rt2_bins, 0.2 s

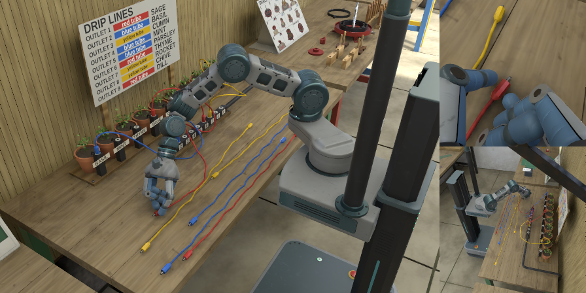R 474 374 9, -18 64 -75, 88 -23 -41, 17, tips 0 -41 157, -17 0 122, 0 -5 145, 23 0 94. Base. Camera -217 1057 916, 45 -68 -58, -84 -54 -1

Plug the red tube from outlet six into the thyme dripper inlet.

0 128 128 124 128 128 128 231 128 128 128 128 128 128 128 128 128 128 128 128 128 128 128
